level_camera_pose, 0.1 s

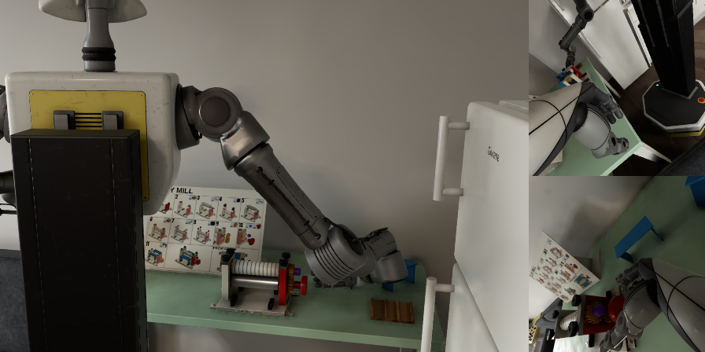R 158 602 1443, -98 15 12, 18 50 85, 104, tips 9 -10 133, 25 111 135, 7 113 136, -12 105 133. L -612 574 1435, 0 100 0, -95 0 31, 36, tips 14 -25 134, 26 -77 136, 6 -77 135, -11 -43 71. Base. Camera 707, 0 21 98, 100 -1 0
R540651611402515512518550585104t500500500i500500500m500500500r500500500 L347644609500600500405500531036t500500500i500500500m500500500r500500500 B500500500

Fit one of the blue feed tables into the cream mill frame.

R540651611402515513518550585099t501506501i500499500m500497500r501502499 Lr500499499
